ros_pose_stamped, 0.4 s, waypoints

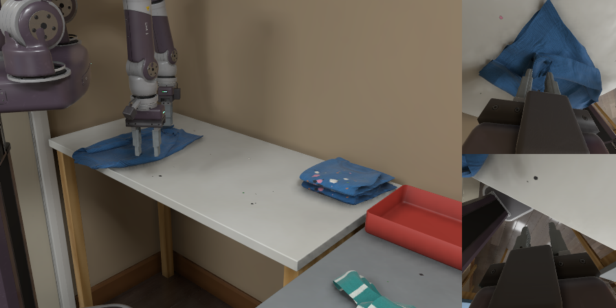R 283 -53 116, -1 -1 -100, 96 -29 0, 41. L 369 339 60, -4 -15 -99, -22 -96 16, 28. Base. Camera 247 -1319 624, 19 90 -38, 98 -20 0
right_pose: {position: {x: 0.2832, y: -0.0526, z: 0.1159}, orientation: {x: 0.802, y: 0.597, z: -0.006, w: 0.002}}
right_gripper: {position: 0.0405}
left_pose: {position: {x: 0.3691, y: 0.3385, z: 0.0604}, orientation: {x: 0.991, y: -0.109, z: -0.011, w: 0.078}}
left_gripper: {position: 0.0281}
base: {forward: 0.0000, left: 0.0000, turn_left: 0.000}

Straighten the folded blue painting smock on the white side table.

right_pose: {position: {x: 0.2684, y: -0.0033, z: 0.1113}, orientation: {x: 0.863, y: 0.505, z: -0.006, w: 0.003}}
left_pose: {position: {x: 0.3796, y: 0.3331, z: 0.0850}, orientation: {x: 0.998, y: -0.024, z: -0.006, w: 0.058}}
